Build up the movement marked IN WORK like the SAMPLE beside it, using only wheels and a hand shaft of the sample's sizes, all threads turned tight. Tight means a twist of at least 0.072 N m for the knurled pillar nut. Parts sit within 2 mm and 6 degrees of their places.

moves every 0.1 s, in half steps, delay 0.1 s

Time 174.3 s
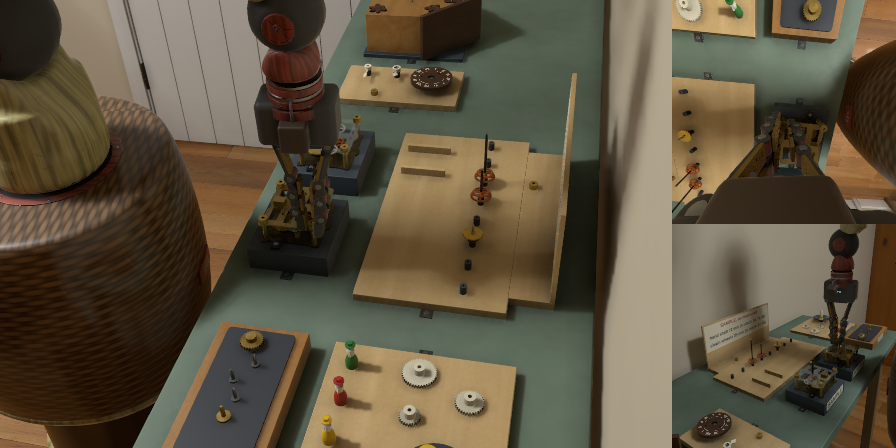C540 R482665453500600500403500522009e431505462

R498496500498612500500
R498496500500612500500
R498496498500610498507
R498496498500590498500
R498496498500566500500
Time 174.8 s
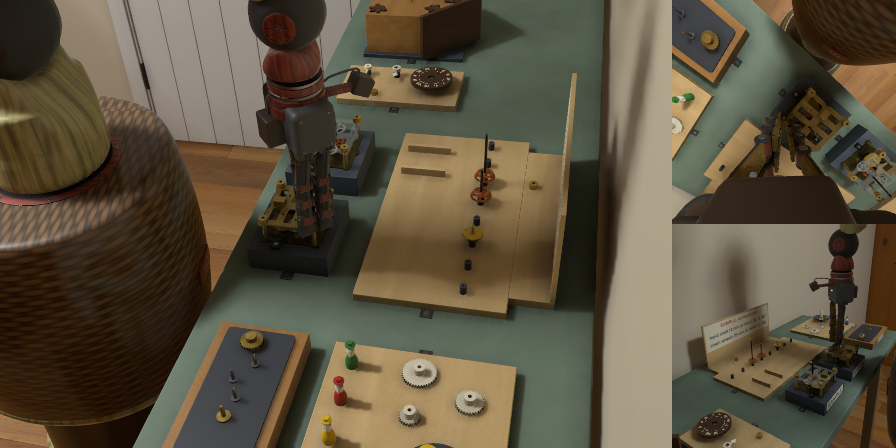C540 R482665453500600500463500593009e431505462

R498494498500536500500
R498494498500510500500
R498496500500480500500
R498498500500454500500
R500498498500424500500
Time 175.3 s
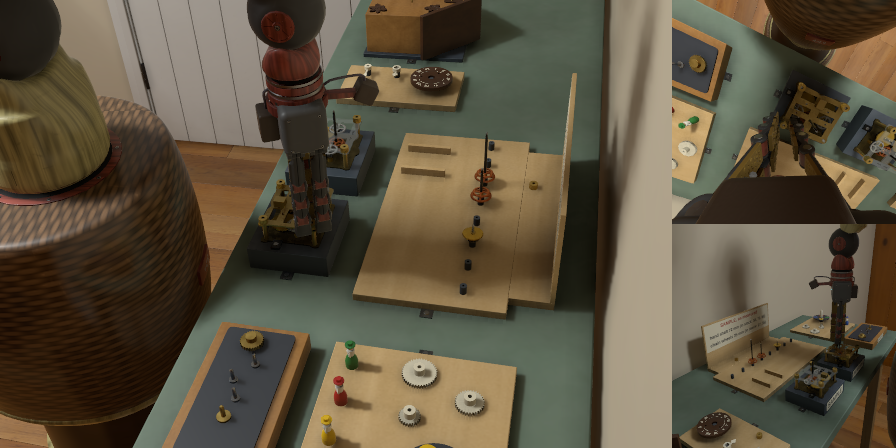C540 R482665453500600500479500598016e431504462

R498498498500402500500
R498496498500392500500
R496496499500388500500
R498496498502388500500
R498498498502388500500
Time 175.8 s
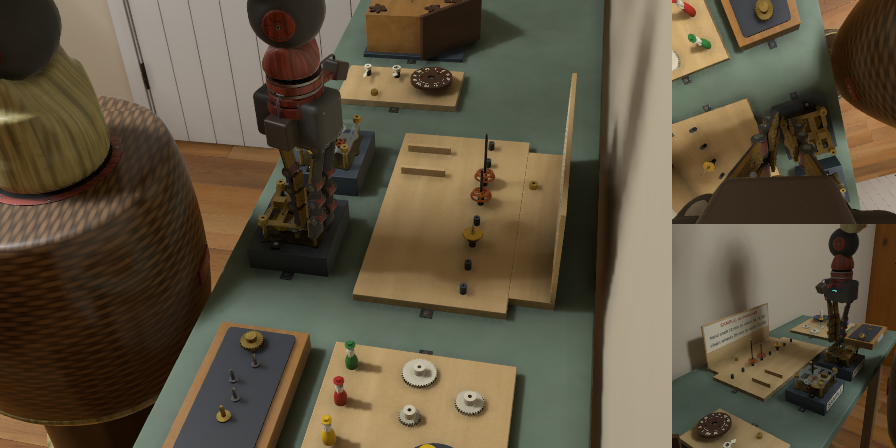C540 R481665453500600499410500543016e431504462

R500498498500388500500
R498498498500386500500
R498498498500386500500
R498498498500388500500
R498498498500388500500
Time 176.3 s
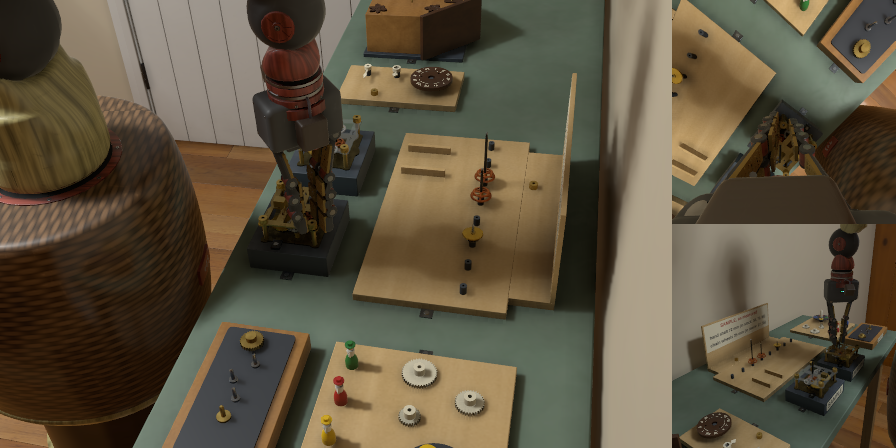C540 R482665453500600500415500448016e431504462

R500496498502388500500
R500496498502388500500
R500496498500388500500
R498498498500388500500
R498498500500388500500
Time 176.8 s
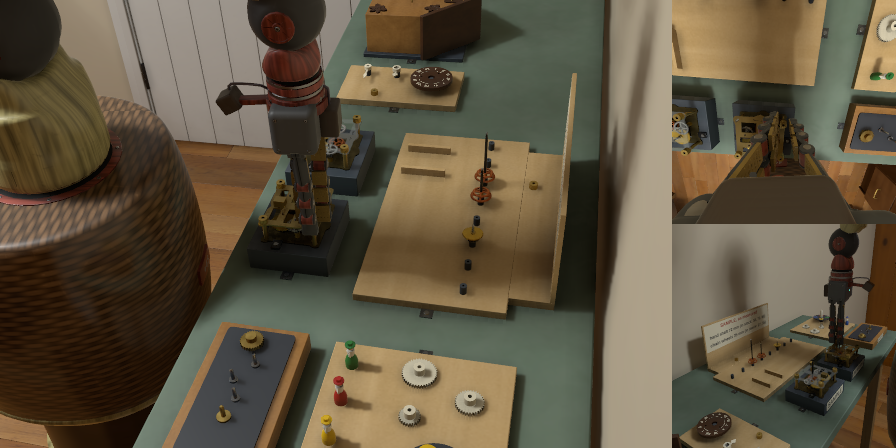C540 R482665452500600500486500401016e431504462

R498498500500388500500
R500498500500386500500
R500496498500388500500
R500496498500388500500
R498498500502388500500
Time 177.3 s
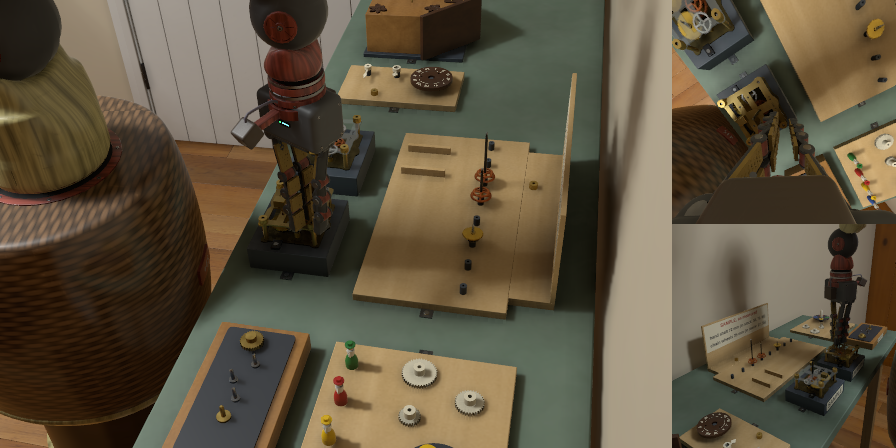C540 R482665452500600500581500441016e431504462

R498500500502390500491
R498498500500410498500
R498496498500434498500
R496498501500464500500
R498498498
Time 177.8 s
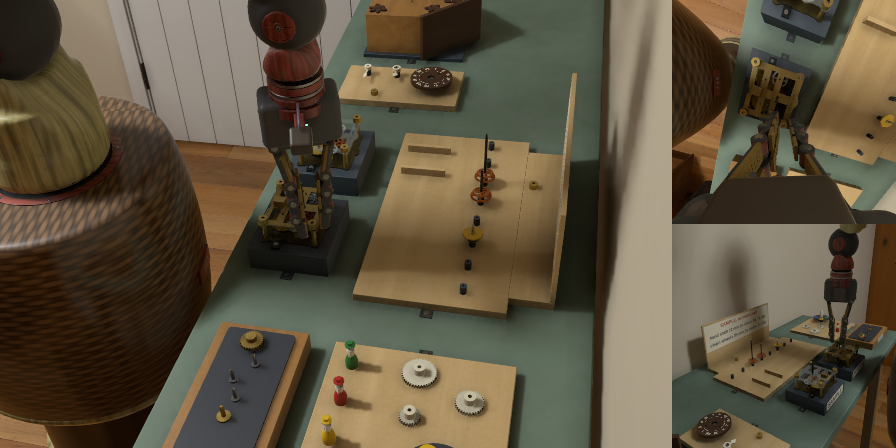C540 R482665453500600500599500515016e431504462

hold
hold
hold
hold
R498496498500522500500
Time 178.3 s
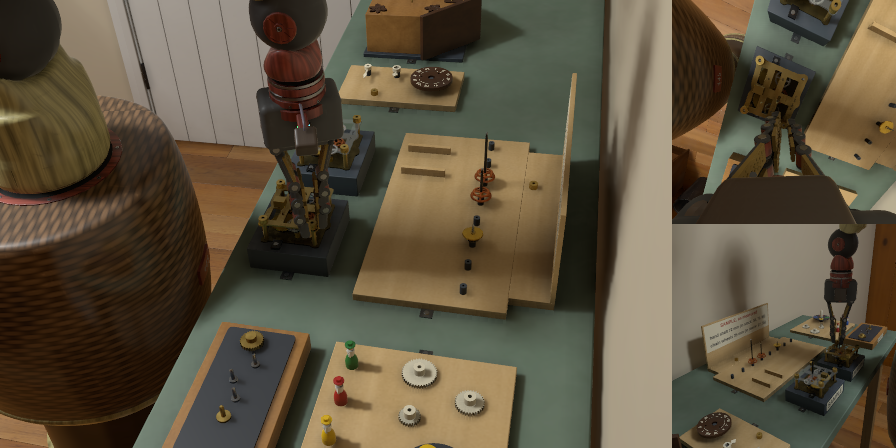C540 R482665453500600500599500517009e432505462

R498496498500546500500
R498496498500576500500
R498496498500598500500
R498496498500610500500
R498496498500612500500
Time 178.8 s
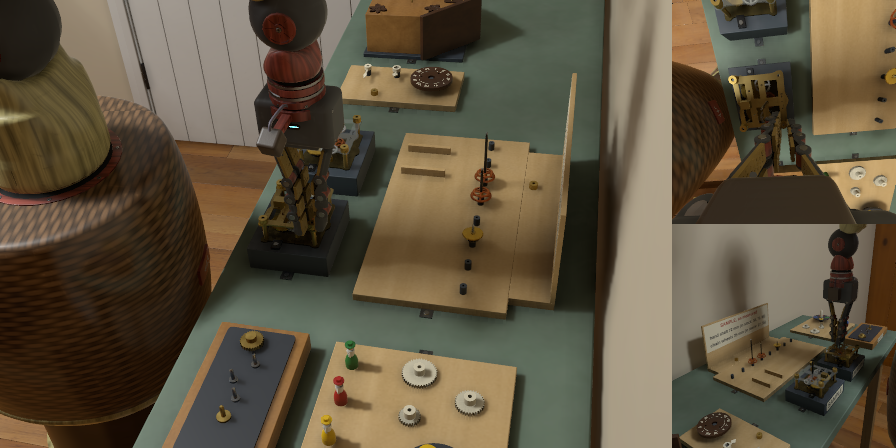C540 R482665453500600500592500460009e432505462

R498496498500612500500
R498496498500612500500
R498496498500612500500
R498496498500612500500
R498496498500612500500
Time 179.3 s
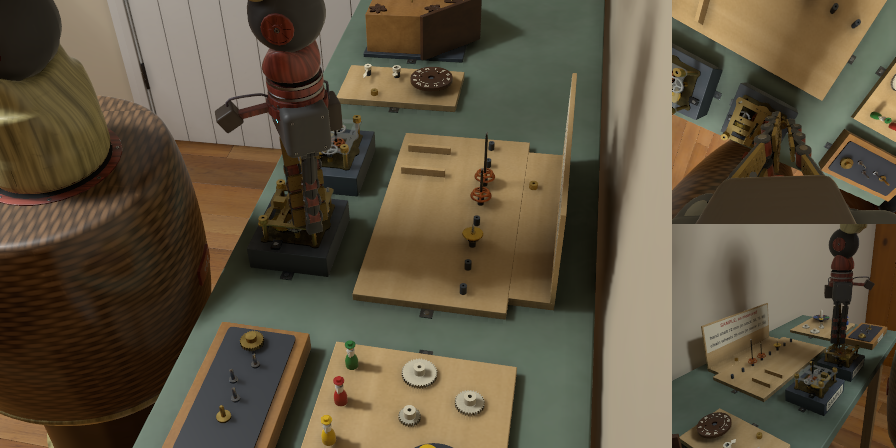C540 R482665452500600500527500404009e431504461

R498496498500614500500
R498496498500614500500
R498496498500612500500
R498496500500612500500
R498496500500612500500
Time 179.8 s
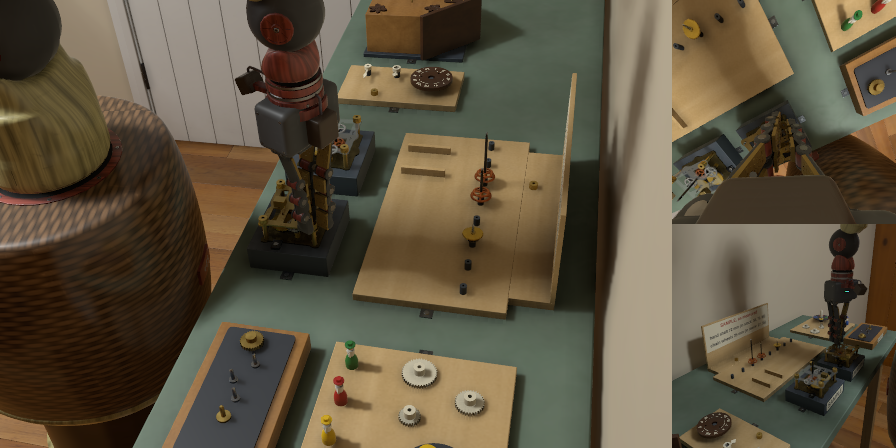C540 R482665452500600500435500424009e431504461

R498496500500612500500
R498496500500612500500
R498496500500614500500
R498496500500614500500
R498496500500612500500
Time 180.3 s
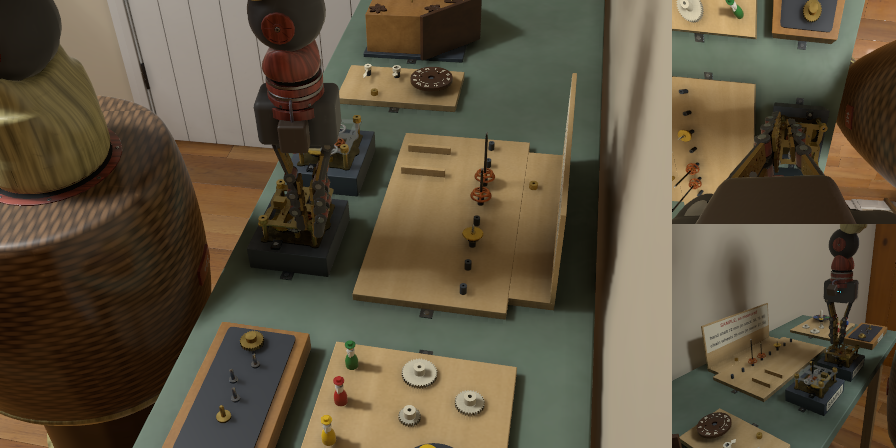C540 R482665453500600500401500512009e431504462

R498496500500612500500
R498496500500612500500
R500496498500608500507
R500496498500590500500
R498496498500566500500
